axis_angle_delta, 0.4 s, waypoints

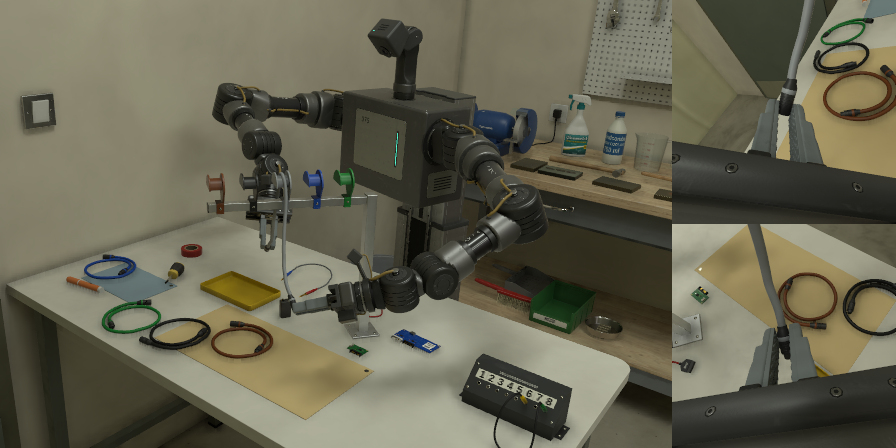R 574 117 185, 42 63 -66, 88 -46 12, 12. L 674 402 161, 74 -62 -27, -63 -50 -59, 12. Base. Camera 1390 1413 807, -58 -74 -35, -79 61 5

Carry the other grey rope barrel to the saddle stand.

right position: 2.1 5.4 -2.5; rotation: 0.93 -0.36 -0.02 9.3; gripper: 0.0
left position: -2.3 -6.0 -2.5; rotation: -0.94 0.34 -0.04 8.6; gripper: 0.0
base: 0.0 0.0 0.0
